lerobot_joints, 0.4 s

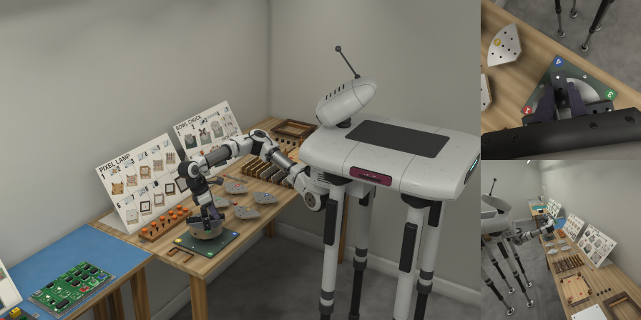R joints 20 107 -86 103 -57 108 -138, 582 208 972, -30 -28 -91, -70 71 1, 24. Torso joints 581. Base. Camera -488 1559 2063, 51 -73 -45, -82 -57 -2
{"j1.pos": 19.9, "j2.pos": 106.7, "j3.pos": -86.3, "j4.pos": 103.0, "j5.pos": -56.7, "j6.pos": 107.7, "j7.pos": -138.4, "grip.pos": 22, "t1.pos": 581.4, "forward.pos": 0.0, "left.pos": 0.0, "turn_left.pos": 0.0}

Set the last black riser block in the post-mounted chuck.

{"j1.pos": 19.8, "j2.pos": 106.5, "j3.pos": -86.4, "j4.pos": 103.0, "j5.pos": -56.9, "j6.pos": 107.7, "j7.pos": -138.4, "grip.pos": 37, "t1.pos": 581.4, "forward.pos": 0.0, "left.pos": 0.0, "turn_left.pos": 0.0}
